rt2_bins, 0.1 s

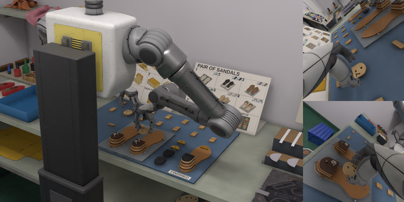R 333 -45 96, 1 0 -100, 0 100 0, 39, tips 14 21 134, 26 76 136, 7 77 135, -11 46 60. L 562 205 50, 0 0 -100, 0 100 0, 64, tips 12 -10 134, 26 -91 135, 7 -91 135, -11 -43 71. Base. Camera -1088 -947 989, 78 48 -41, 53 -85 3

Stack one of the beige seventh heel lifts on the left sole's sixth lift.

0 116 126 129 128 128 128 195 128 128 128 128 128 128 128 128 128 128 128 128 128 128 128 128 128 128 97 128 128 128 128 128 128 128 128 128 128 128 128 128 128 128
